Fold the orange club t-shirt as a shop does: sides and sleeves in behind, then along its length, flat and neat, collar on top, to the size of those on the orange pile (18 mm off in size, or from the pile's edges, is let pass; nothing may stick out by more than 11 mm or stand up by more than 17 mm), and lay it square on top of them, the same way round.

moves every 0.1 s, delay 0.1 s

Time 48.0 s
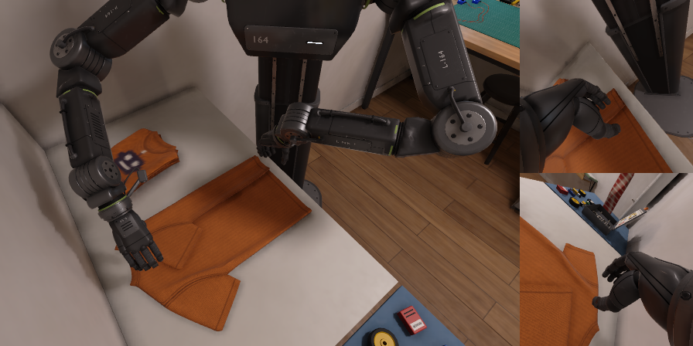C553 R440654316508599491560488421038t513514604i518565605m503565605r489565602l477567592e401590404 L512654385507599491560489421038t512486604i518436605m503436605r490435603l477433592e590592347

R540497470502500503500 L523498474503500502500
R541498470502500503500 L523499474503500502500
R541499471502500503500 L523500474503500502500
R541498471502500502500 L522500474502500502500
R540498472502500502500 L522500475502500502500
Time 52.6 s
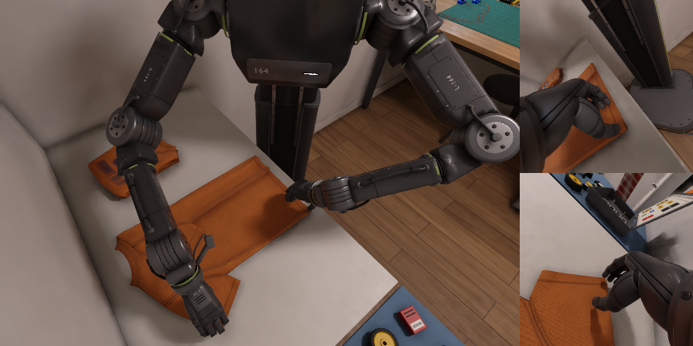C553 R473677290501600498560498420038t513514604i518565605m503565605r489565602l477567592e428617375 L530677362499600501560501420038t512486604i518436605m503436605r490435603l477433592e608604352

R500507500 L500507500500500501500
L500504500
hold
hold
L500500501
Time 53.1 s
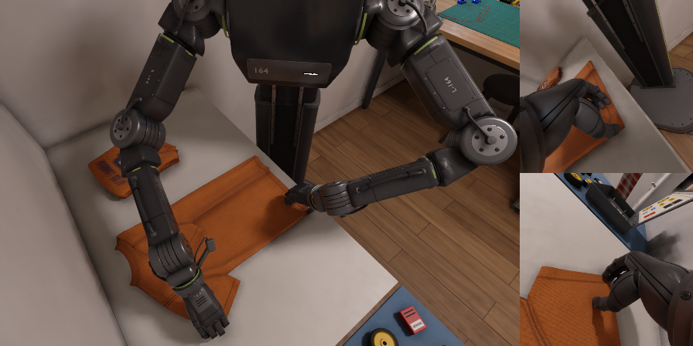C553 R473680290502600497560496420038t513514604i518565605m503565605r489565602l477567592e429619375 L530680362499600502560502420038t512486604i518436605m503436605r490435603l477433592e608606352

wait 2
R500500501
R500501501 L500501501
R500502501
L500501501
L500501501
R500502501
L500501501
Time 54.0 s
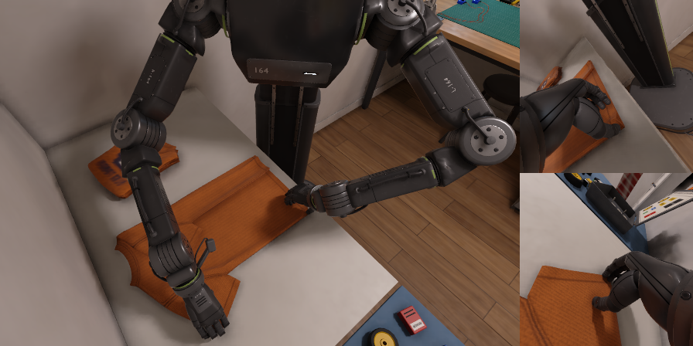C553 R473681290502600497560496420038t513514604i518565605m503565605r489565602l477567592e429619375 L530681362498600501560502420037t512486604i518436605m503436605r490435603l477433592e607606353

hold
R500502501t499500501 L500502501
hold
R500503501 Lm500499500
R500503501
hold
hold
R500502501 Li500499500
Lt501499501m500499501
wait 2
Rt500506499i500496500m500495500r500495500l500495500 Lt500495500i500505500m500505500r500506500l500503500
Lt500494500
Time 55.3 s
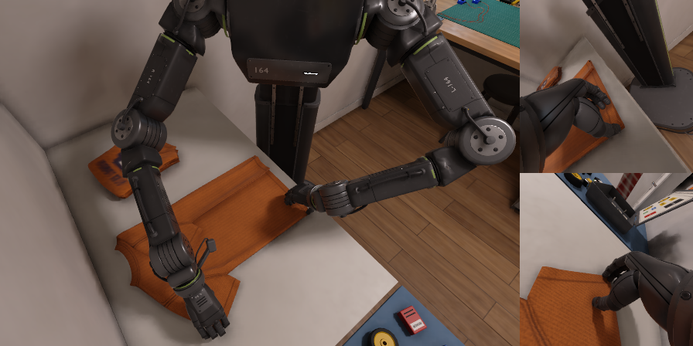C553 R473681290502600497560497420038t512514605i518565605m503564605r489565602l477567592e430619375 L530681362498600501560502420037t512486605i518436605m503436605r490435603l477433592e607606352

Ri500496500m500495500r500494500l500495500 L500501500i500505500m500506500r500506500
R500502501t500504500i500496500m500495500r500494500l500495500 Lt500494500i500505500m500505500r500506500l500503500
R500502501t500504500i500496500m500495500r500494500l500495500 Lt500494499i500505500m500505500r500506500
R500503501i500496500m500495500r500494500l500495500 L500502501t500493499i500505500m500506500r500506500l500503500
Rt500505500i500496500m500495500r500494500l500495500 Li500505500m500506500r500506500l500503500
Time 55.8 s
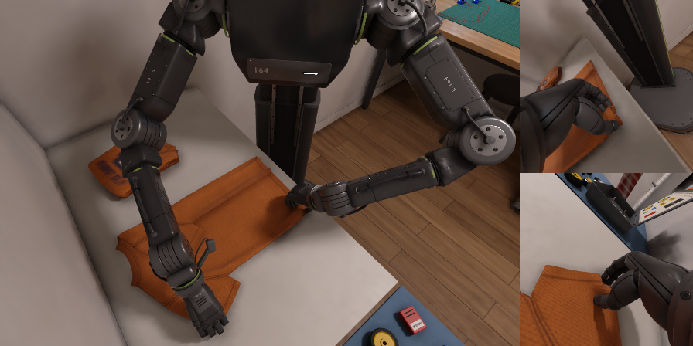C553 R473681290502600497560497420027t512518604i518558605m503556605r489555602l476558592e430619375 L529681362498600501560502420023t512479605i518443605m503444605r490446603l477438592e607606352

R500502501i500496500m500495500r500494500l501495500 Lt500496500i500505500m500506500r500506500l500504500
Rt500505500i500496500m500495500r500494500l501495500 Lt500497500i500505500m500506500r500506499l500505500
Rt501505500i500496500m500495500r500494500l500495500 Lt500496500i500505500m500506500r500506499l500505500
Rt501506500i500496500m500495500r500494500l500495500 Lt500496500i500506500m500506500r500506500l500506499
R500503501t501506500i500496500m500494500r500494499l500495500 Lt500496500i500506500m500506500l500506499
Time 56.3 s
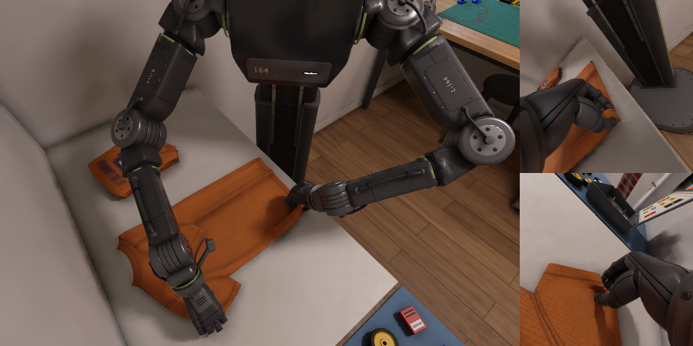C553 R473681290502600497560497420016t512522605i518552605m503549606r489546603l477550592e430619375 L529681362498600502560502420009t512473604i518450606m503452606r490455602l477445592e607606353

Rt500506500i500496500m500494500r500494499l500495500 Lt500495500i500506500m500506500r500505500l500506500
Rt500507500i500496501m500494500r500495500l500495500 Lt500495500i500507499m500506499r500505500l500505500
Rt500507499i500496500m500494499l500495500 Lt501494500i500507499m500506500l500505500
Rt500508500i500494500m500495500l500495500 Lt501493499i500507498m500505499l500505500
R501502501t501508500i500494499 Lt501495499i500503499m501502499l500507500
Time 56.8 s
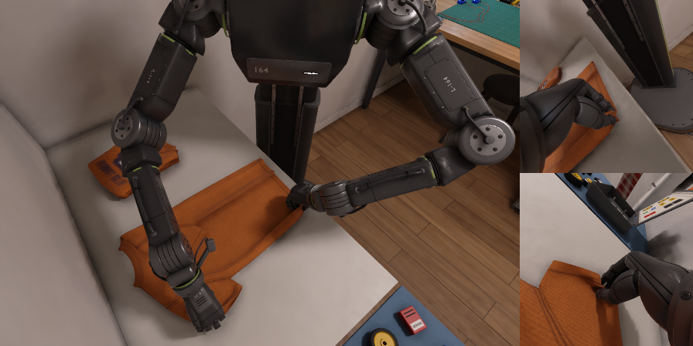C553 R473681290502600497560496420003t512528605i518546606m503541606r489539603l476542592e430619375 L529681362498600502560502420000t512471606i518457606m503459606r490461603l476453592e607606353

Rt501502499i500494498 Lt502488497i499506498m501504498l501506500
R500503501t501508498i500497499m500497499 L501502500t502483495i499508497m501505498
Rt501513496i499495498m500496498
R500503501t502518495i499493498m501495498 Lm500506497
L501502500
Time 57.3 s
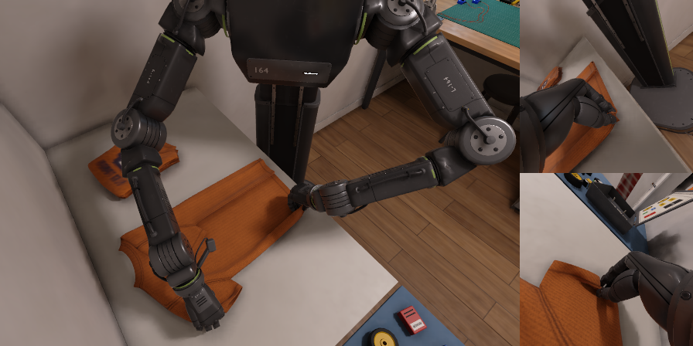C553 R473681290502600497560496420000t512529605i518542605m503539606r489538602l476540592e430619375 L529681362498600501560502420000t512470606i518458606m503459607r490462602l477460592e607606353

Rm501495497
hold
hold
R500502501
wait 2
R500501501t503522491i499489495m501493496 L500500501499500499500t503477491i498512495m502508496
R500498501499500499500t504530486i498485493m501491495 L500498501498500497500t504469485i497516492m502510495
R499493502499499498500t504530485 L499495502496500496500t504468485i497516492
R498488504498499498500m500490494 L499492503494499495500m501511494
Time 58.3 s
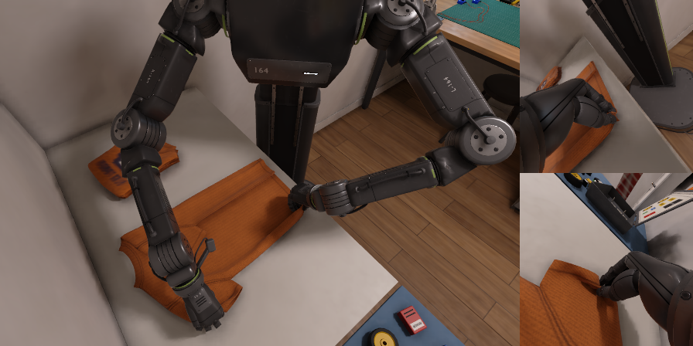C553 R473681290502600497560496420000t513531605i519541605m504540606r489538602l476540592e429619375 L529681362499600500560501420000t512469606i519459605m504459607r490462602l477460592e607606352

R497482506497499497500 L498490504493499494500
R496479507496500497500 L497489505492500493500
R495478508496500497500 L497489505492500493500i497517492
R494478509496500497500 L497490504492500494500
R493478511496500497500 L497491504493500494500
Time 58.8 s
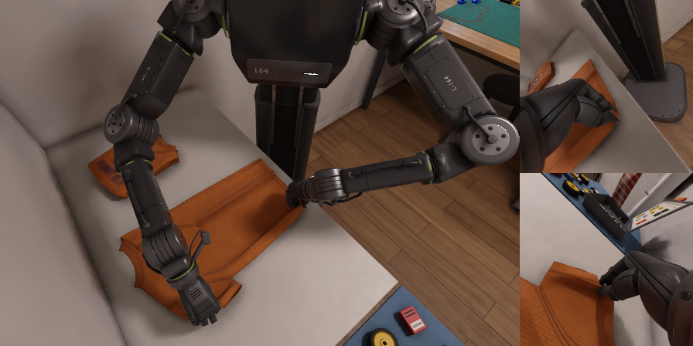C553 R472674291505600493560491421000t512533605i519542605m504541606r489538602l476540592e424618378 L529677363507599491560488421000t512467605i519457606m502459607r490462602l477460592e606603350

R492478512496500496500 L497492504493500495500
R491479513496500496500 L497493505493500495500
R490481514497500497500 L497494505493500495500
R489483516497500497500 L497494506493500495500
R488484517496500497500 L497495506493500494500
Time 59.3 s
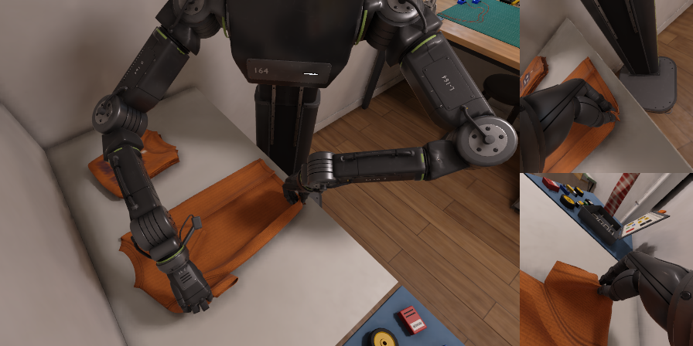C553 R469666295510599487559484421000t512533605i519542605m504541606r489538602l476540592e416616385 L528674364515597481559476423000t512467605i519457606m502459606r490462602l477460592e602602347

R488486518496500496500 L497496506493500494500
R487488519496499496500 L497497506492500494500
R487490519496499497500 L496497506492500494500
R486491520496500497500 L496497506492500494500
R486492520496500497500 L496497506493500494500
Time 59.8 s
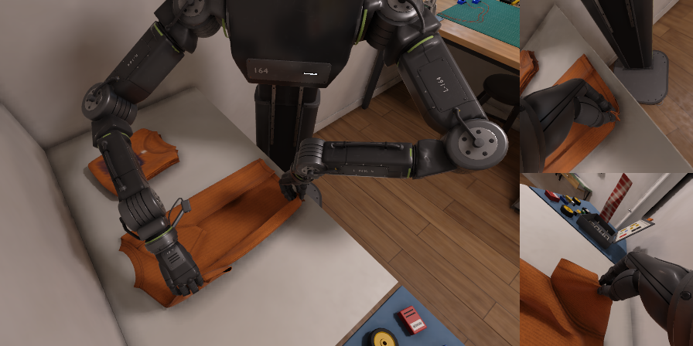C553 R463661302514597481559477423000t512533605i519542605m504541606r489538602l476540592e409614393 L527672366522593471556464426000t512467605i519457606m502459606r490462602l477460592e597602345

R486493520496500497500 L497498506493500495500e482499493
R486495520497500497500 L496498506493500495500e480497492
R486496521497500497500 L497499506493500495500e478494491
R486497521497500497500 L497499506493500495500e477494492
R486498521496500497500 L497500506493500495500e476494492
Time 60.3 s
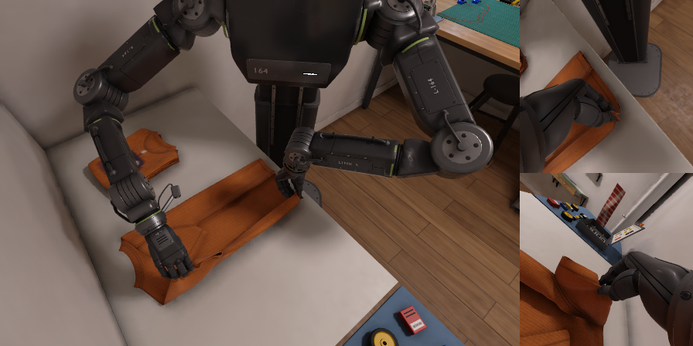C553 R458658310518596476558470424000t512533605i519542606m504541606r489538602l476540592e402610402 L525671367529588463553452430000t512467605i519457606m502459606r490462602l477460592e590601342

R485501521 L497500505493500495500e476494493
R485502520497500498500 L497501505493500495500e476494493
R486504520497500498500 L497501505494500495500e476494494
R487506520497500498500 L497502505494500496500e476493494
R487507520497500498500 L497502506494500496500e476494495
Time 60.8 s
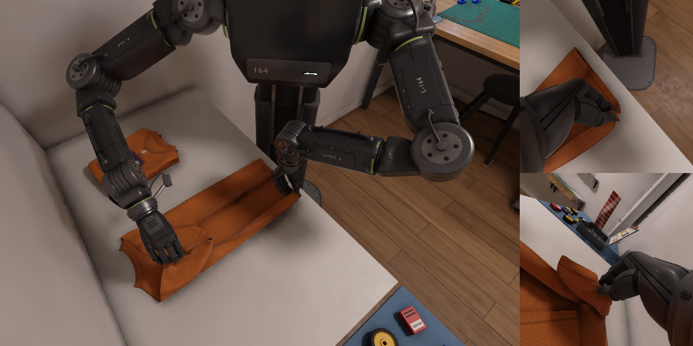C553 R452658318521594472556465425000t512533605i519542606m504541606r489538602l476540592e398605411 L524672369535582454549442435000t512467605i519457606m502459606r490462602l477460592e580599339

R486508520497500498500 L498502506494500496500e475494496
R486509520497500497500 L498502506494500495500e475495497
R487509519497500497500 L498502505494500495500e474495498
R487510519 L497503505494500496500e474495499
R488511518498500498500 L497503505495500496500e474494499
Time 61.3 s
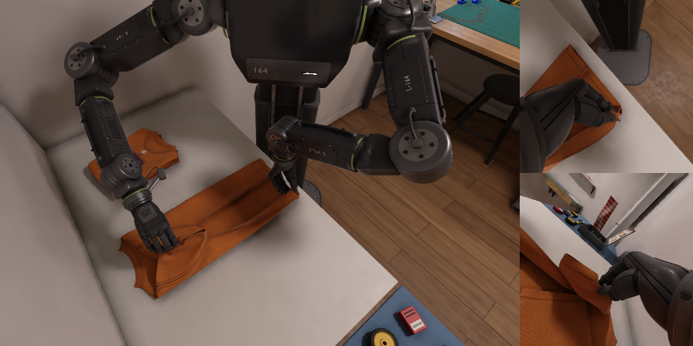C553 R446662325524591468555460427000t512533605i519542606m504541606r489538602l476540592e395603419 L523672371540575448546434440000t512467605i519457606m502459606r490462602l477460592e570597338

R488512518498500499500 L498503505495500496500e475495500
R488514517498500499500 L498504505495500496500e476495500
R489515516498500499500 L498504505495500497500e476496502
R489516516498500499500 L498504505495500497500e477496502
R491516514498500499500 L498504504496500497500e480498503
